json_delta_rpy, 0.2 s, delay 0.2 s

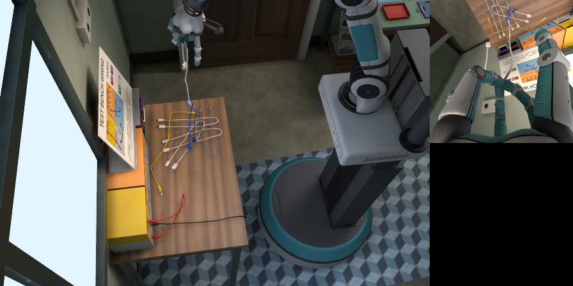R 637 -212 1320, 29 -9 -95, 94 22 27, 0, tips 0 -7 134, 89 -29 145, 5 4 134, -6 3 134, -100 -32 140. Base. Camera 628 781 2360, -5 -49 -87, -99 11 0

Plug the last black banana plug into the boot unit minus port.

{"arm": {"grip": 0.01}}
